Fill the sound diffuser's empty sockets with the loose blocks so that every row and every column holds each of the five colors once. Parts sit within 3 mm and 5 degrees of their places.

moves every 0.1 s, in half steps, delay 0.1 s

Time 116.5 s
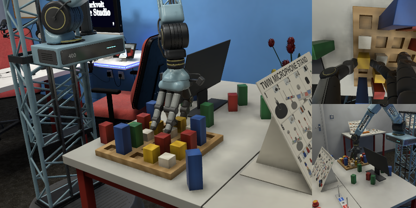C519 R511611537500600499438499422029t500471675i530604673m500524678r470602674e495449605

Rt500506498i500501499m500491497r500502499
Rt500499500i500501500m500500501r500501500
Rm500501500r500499501
Rt500499500i500502499
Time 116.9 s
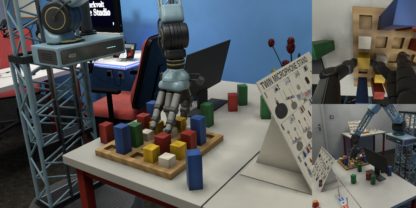C519 R511611537500600499438499422033t500470675i530603673m500526679r470603673e495449605

Rt500499500m500500499
Rt500497500i500504498m500503499r500504498
Rt500496500m500504499
hold
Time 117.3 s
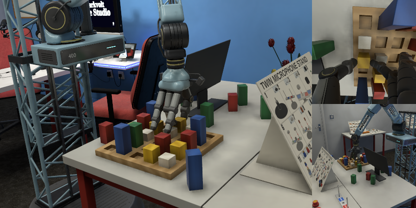C519 R511611537500600499438499422036t500468675i530606672m500528678r470603674e495449605

Rt500499500i500507495m500502500r500509494
R500496500i500511492r500512491
R500486500t500501500i500509494
R500472500t500498500i500513489m500504500r500509493
